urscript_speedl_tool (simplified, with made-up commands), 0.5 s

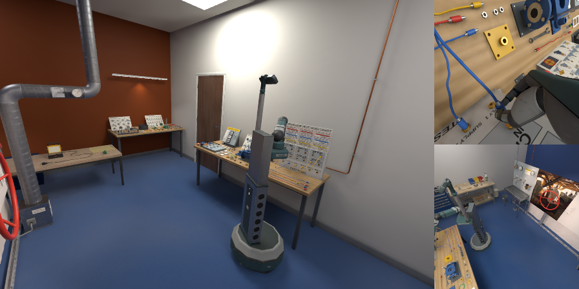R 880 744 2202, 64 77 -3, -58 51 64, 4, tips 16 34 124, 16 59 125, 6 45 62. Base. Camera 1711, 2 28 96, 100 -5 0

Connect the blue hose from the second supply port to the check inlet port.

speedl(in_tool([-0.022, 0.001, 0.011, 0.00, 0.01, -0.01]), a=5)
rq_move(255)
set_thumb([0.000, 0.000, 0.000])
set_index([0.000, 0.000, 0.000])
set_middle([0.000, 0.000, 0.000])
set_base([0.000, 0.000, 0.000])
